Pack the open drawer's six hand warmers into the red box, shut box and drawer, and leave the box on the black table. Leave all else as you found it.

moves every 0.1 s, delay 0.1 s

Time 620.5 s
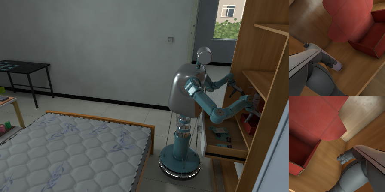C525 R712698555500600500592500461096t515488623i521606624m504606625e626666531 L726695664500600500408500539096t515512623i521394624m504394625e682693725

hold
B498495506
B493483520
B488469536
B484461546
B484460547
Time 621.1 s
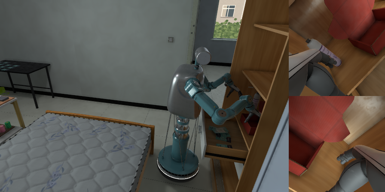C525 R712698557500600500595500470096t515488623i521606624m504606625e629666525 L716695667500600500404500530096t515512623i521394624m504394625e665693723

B487468537
B493483520
hold
hold
hold
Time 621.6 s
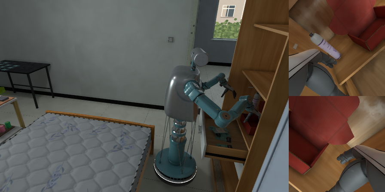C525 R712698559500600500597500477096t515488623i521606624m504606625e631666520 L708695668500600500403500523096t515512623i521394624m504394625e653693721

hold
hold
hold
hold
R500503500e501498497 L500503500
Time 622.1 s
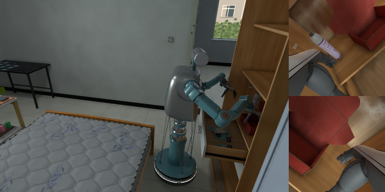C525 R712698559500600500597500477096t515488623i521606624m504606625e631666521 L708695668500600500403500523096t515512623i521394624m504394625e654693721

R500511500e503497493 L500511500e501511499
R501520500e504502490 L501520500e501520499
R501524499e504508491 L501524500e502524499
R500523500e504511492 L500522500e503524499
R499517500e505511493 L499517500e505522499
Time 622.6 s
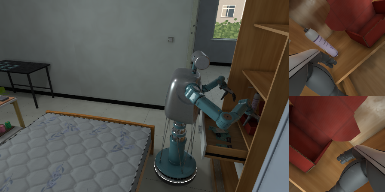C525 R712709559500600500597500477096t515488623i521606624m504606625e633669516 L708705668500600500403500523096t515512623i521394624m504394625e654703721

R499509500e503505495 L500510500e505514499
R500502500e502498497 L500503500e502505499
hold
hold
L500501500
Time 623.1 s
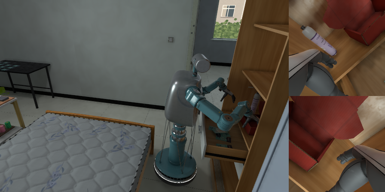C525 R712710559500600500597500477096t515488623i521606624m504606625e634669515 L708707668500600500403500523096t515512623i521394624m504394625e655706721

hold
R498500500500499500500 L499501500500501500500
R494500501500498500500 L498502500500503500500
R491501502500496500500 L497504500500507500500
R489502503500495500500 L495506499500511500500
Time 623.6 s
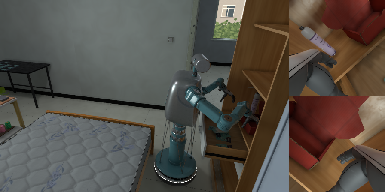C525 R710711559500600500598500480096t515488623i521606624m504606625e632669514 L707708668500600500404500528096t515512623i521394624m504394625e654706722

R485502504500494500500 L493508498500514500500
R480502505500492500500 L492509499500517500500
R477502505500490500500 L492509499500518500500
R476502506500490501500 L492509499500517500500
R475502506500489501500 L491510498500517500500
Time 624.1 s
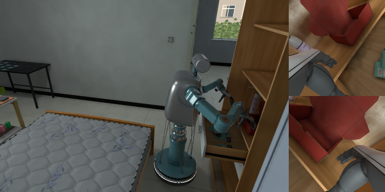C525 R699712562500600500600500496096t515488623i521606624m504606625e625669509 L703713667500600500416500555096t515512623i521394624m504394625e648706729

R474503507500489500500 L491510499500517500500
R474503507501489500500 L492510499499518500500
R474503506501489501500 L492510499499518500500
R474502506500489501500 L492510498500517501500
R474502507500489500500 L492509498500517500500
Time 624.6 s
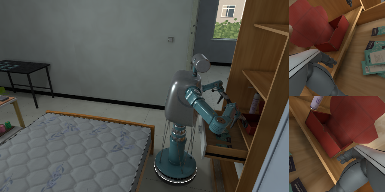C525 R685713566500600500599500516096t515488623i521606624m504606625e615667504 L699718667500600500439500579096t515512623i521394624m504394625e644704734

R475503506500489500500 L492509499500517500500
R476503505500490500500 L491510499500517500500
R479502505500491501500 L492510499500517500500
R484501504500493501500 L492509498500516500500e500499500
R488501503500495500500 L494507499500513500500
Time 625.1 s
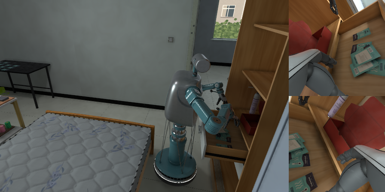C525 R673714569500600500594500533096t515488623i521606624m504606625e607665501 L694723666500600500466500594096t515512623i521394624m504394625e643702737

R490501503500496500500 L496505499500509501500
R493501502500497500500 L498502500500505501500
hold
hold
hold
R500500500501500501500
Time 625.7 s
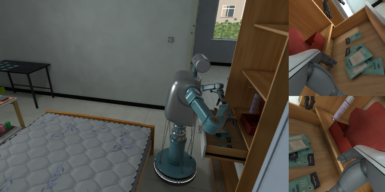C525 R670714569500600500593500537096t515488623i521606624m504606625e605665501 L693724666499600500475500597096t515512623i521394624m504394625e643702737

R498501502502500502500
R496501505504501503500
R493502509507502505500
R490502512511504507500
R487502515514505510500
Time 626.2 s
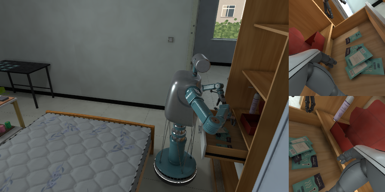C525 R668715573494600508594503535096t515488623i521606624m504606625e604665501 L693724666499600500475500597096t515512623i521394624m504394625e643702737

R484500519517506512500
R483497522520508514500
R482494525523510517500
R483490526526511519500
R485485526528513521500e493498498
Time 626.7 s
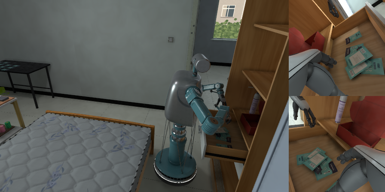C525 R658713586474585545596516525096t515488623i521606624m504606625e601666500 L693724666499600500475500597096t515512623i521394624m504394625e643702737

R488479526529516524500e495497498
R492473525531518527500
R498469522533520529500
R505465517534522531500 L500500500
R513463512534523534500e496500499
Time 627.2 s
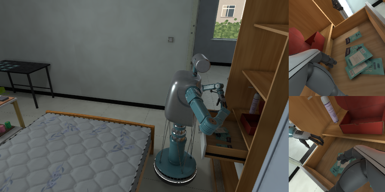C525 R654697600469530590585550513096t515488623i521606624m504606625e598666500 L693724666499600500475500597096t515512623i521394624m504394625e643702737

R520463505535524536500e498499500
R527466497535525537500e497500500
R533471490536526539500e497502500
R537478483536526541500e498502500
R540487477536526543500e499502500
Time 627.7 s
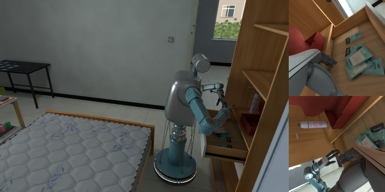C525 R670677599519460590545585528096t515488623i521606624m504606625e597666500 L693724666500600500475500597096t515512623i521394624m504394625e643702737

R540496471536527543500
R537506468535527544500
R533516468535526544500
R527523469534525543500
R520530472533524543500e503504501
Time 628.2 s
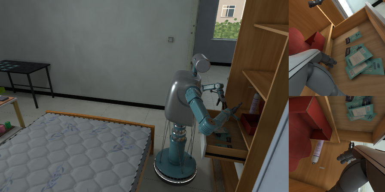C525 R692679581587463532503569572096t515488623i521606624m504606625e598667500 L693724666499600500475500597096t515512623i521394624m504394625e643701737

R512535475532524542500e503504501
R504539480530523542500e504503501
R497539486528522540500 L500500500
R491538491526521539500
R485535495524520538500
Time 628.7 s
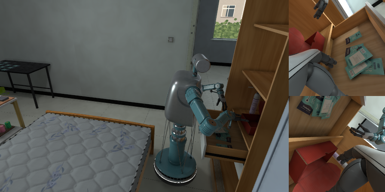C525 R696701568594532487506520598096t515488623i521606624m504606625e600669501 L693724666500600500475500597096t515512623i521394624m504394625e643702737

R480532500522518536500
R476528503520517534500
R474524505517516532500
R474519507515514530500
R475515508513512528500
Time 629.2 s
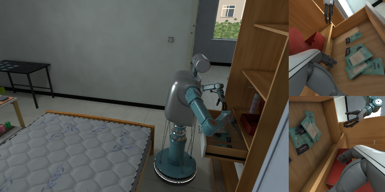C525 R682719569550585486535496594096t515488623i521606624m504606625e602669501 L693724666499600500475500597096t515512623i521394624m504394625e643702737

R476511508510510525500
R478507508508508521500
R481505507507507518500
R484503505506506515500
R488502504504504511500
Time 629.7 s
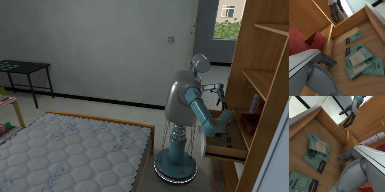C525 R669724573510599497551498586096t515488623i521606624m504606625e604670502 L693724666499600500475500597096t515512623i521394624m504394625e643702737

R492501503502503508500
R495500502
R498500501501501502500
R500500500
hold
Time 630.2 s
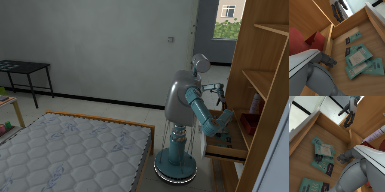C525 R665724575499600500555500583096t515488623i521606624m504606625e604670502 L693724666499600500475500597096t515512623i521394624m504394625e643702737

hold
hold
Ri499500500m500491500
Ri497500500m500470494
Ri495500500m501447474
Ri495500500m502449453
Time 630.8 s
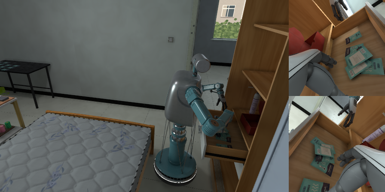C525 R665724575500600500555500583087t515488623i518605624m505574618e604670502 L693724666499600500475500597096t515512623i521394624m504394625e643702737

Rm502469457
Rm501490474
hold
hold
Ri500498501
R502504500500498500500t500506502i500489502
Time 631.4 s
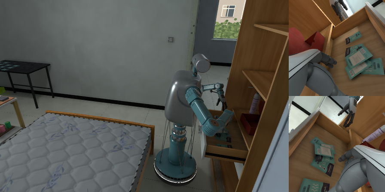C525 R665724575500600500555500583072t515488623i515605624m506544575e604670502 L693724666499600500475500597096t515512623i521394624m504394625e643702737

R504508501499496500500t500511501i500483499
R507515503498493500500t500511501i500486497
R509521504498491500500t500511500i500490491
R512526505498489501500t500509496i501490484
R514528505498487501500t500511489i501489486
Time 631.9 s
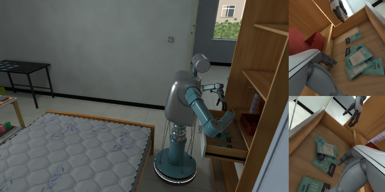C525 R669732576500600498545502589048t515502624i515585619m506544575e611675505 L693724666499600500475500597096t515512623i521394624m504394625e643702737

R514531505497487501500t500512483i500497493
R513532505497487501500t500509486i500498498
R512533505498489500500t499502498i500497498m500500499
R510534504498491500500t500507503i502490496m500500497
R507536502498493500500t500501499i500499500m500500499
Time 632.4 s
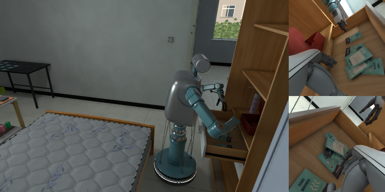C525 R676749578499600493524507597030t516515610i516575607m506544574e621684514 L693724666500600500475500597096t515512623i521394624m504394625e643702737

R505536502499495500500t501508495i501495499m500500499
R503534501t500496497i499505502m500500502
R501531500t500497500i500502500m500500501
R500523500t500498499i499505501e502506507
R500514500
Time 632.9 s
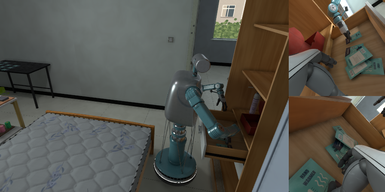C525 R677767579499600492518508598028t516517609i517574607m506544574e623691520 L693724666499600500475500597096t515512623i521394624m504394625e643702737

R500506500
Rt500500499
R500500500
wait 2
R500502500500499500500
R500504500
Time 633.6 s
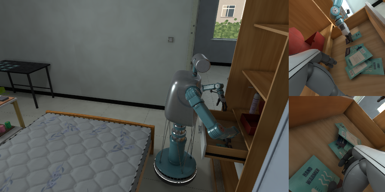C525 R677769579499600492518508598027t516518606i516576607m506544574e623692521 L693724666499600500475500597096t515512623i521394624m504394625e643701737

R500508500
R500511500500499500500
R499512500
R499511500499499500500
R500509500
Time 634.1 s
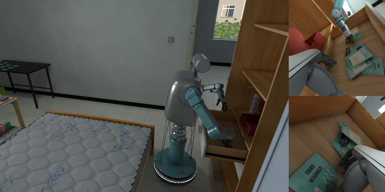C525 R677774579499600492516508598027t516518606i516576607m506544574e624694523 L693724666499600500475500597096t515512623i521394624m504394625e643701737

R500506501500499500500
hold
hold
hold
R499502498t501505500i500496502
R499501497i500496501
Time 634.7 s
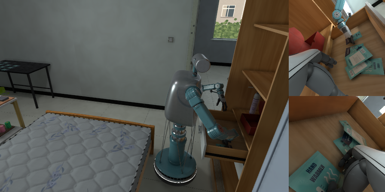C525 R677776579499600492515508599027t516518606i516575606m506544574e624694524 L693724666499600500475500597096t515512623i521394624m504394625e643701737

R499501496
R499501496i500496501
R499501496t500501500i500496501
R499501497t500499500i501496501
R499501497t499496500i500495500
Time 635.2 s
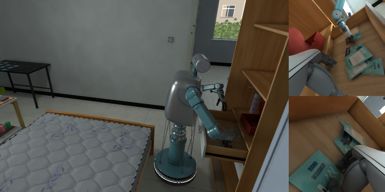C525 R677776578499600492515508599018t517523606i517569608m506544574e623694523 L693724666499600500475500597096t515512623i521394624m504394625e643701737

R499501496i500495500
R499501496i501495500
R499500497i501495500
R499500497i500495500
R500500497i500495500
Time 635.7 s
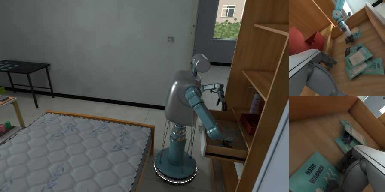C525 R677776576499600492515509599019t516519606i518562608m506544574e623694523 L693724666499600500475500597096t515512623i521394624m504394625e643701737

R500500497i500495500
R500500497i500495500
R499500498i500495500
R499500498i500495500
R500500498i501495500
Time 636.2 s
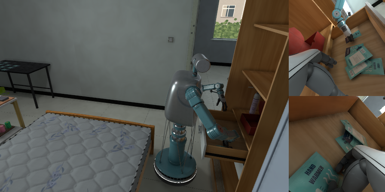C525 R677776575499600491515509598016t516519606i518556608m506544574e622694522 L693724666499600500475500597096t515512623i521394624m504394625e643701737

R500500497i501495499
Ri501494499
hold
R500500500t500502500i500499499
Rt501505499i501498498m500500499
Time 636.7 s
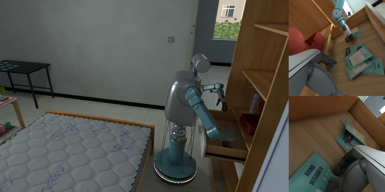C525 R676776574499600491515509598013t516519607i519550608m506543574e622693522 L693724666499600500475500597096t515512623i521394624m504394625e643701737

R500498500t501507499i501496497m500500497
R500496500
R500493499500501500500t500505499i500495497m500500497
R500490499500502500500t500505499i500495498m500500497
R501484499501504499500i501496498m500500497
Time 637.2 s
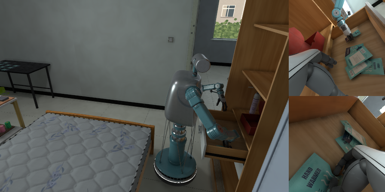C525 R676773574499600491516509598004t517526606i520546605m506544570e621692520 L693724666499600500475500597096t515512623i521394624m504394625e643701737

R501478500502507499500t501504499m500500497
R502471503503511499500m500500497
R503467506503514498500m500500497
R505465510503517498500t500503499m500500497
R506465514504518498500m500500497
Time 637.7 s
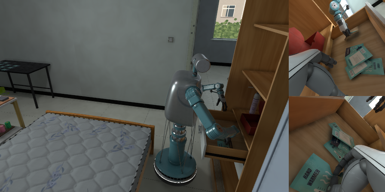C525 R678759575501600495534504594000t518529606i520545605m506544566e617687514 L693724666499600500475500597096t515512623i521394624m504394625e643701737

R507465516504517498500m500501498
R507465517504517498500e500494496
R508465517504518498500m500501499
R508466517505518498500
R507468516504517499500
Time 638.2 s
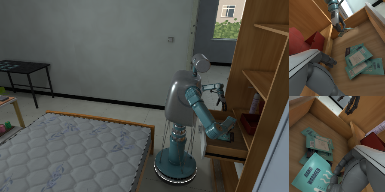C525 R682740584504600502562496578000t518530606i520546606m506545563e616685513 L693724666499600500475500597096t515512623i521394624m504394625e643702737

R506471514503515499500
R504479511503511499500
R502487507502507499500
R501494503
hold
